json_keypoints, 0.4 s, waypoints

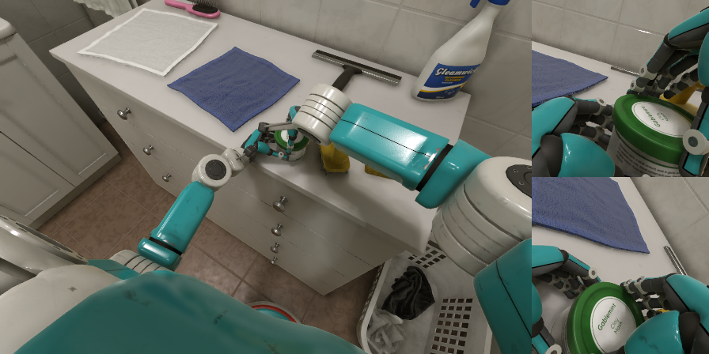R 407 125 51, 0 15 -99, 93 37 6, 63, tips 12 -5 82, 15 71 82, 2 71 82, -9 68 80, -18 64 70. L 404 138 24, 51 -80 -32, -86 -50 -12, 50, tips 10 1 83, 16 -60 83, 3 -58 83, -8 -54 80, -17 -54 72. Camera 99 31 403, 48 23 -85, 43 -90 0
{"right": {"points": [407.4, 106.9, 169.8, 368.7, 109.2, 48.8, 445.9, 140.3, 53.4], "thumb": [11.8, -5.0, 82.0], "index": [14.5, 70.8, 81.6], "middle": [1.7, 70.8, 82.0], "ring": [-8.9, 68.5, 80.0], "little": [-18.0, 64.4, 69.8]}, "left": {"points": [343.3, 234.0, 62.6, 374.0, 120.5, 20.1, 434.3, 155.5, 28.3], "thumb": [10.2, 1.0, 83.0], "index": [15.6, -60.4, 82.8], "middle": [2.9, -57.9, 82.7], "ring": [-7.6, -53.5, 80.0], "little": [-17.4, -54.0, 71.9]}}

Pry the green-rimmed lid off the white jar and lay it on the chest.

{"right": {"points": [407.4, 107.2, 181.0, 374.6, 111.8, 60.4, 439.9, 138.2, 64.3], "thumb": [8.7, 39.7, 75.9], "index": [12.6, 43.2, 84.8], "middle": [2.9, 55.2, 82.0], "ring": [-7.0, 58.6, 81.0], "little": [-18.1, 65.4, 69.8]}, "left": {"points": [342.8, 234.1, 61.7, 379.9, 124.4, 19.9, 427.5, 151.9, 26.6], "thumb": [10.1, -44.1, 73.0], "index": [13.7, -33.4, 77.8], "middle": [2.6, -45.1, 80.4], "ring": [-7.5, -48.9, 79.4], "little": [-18.1, -53.9, 72.0]}}
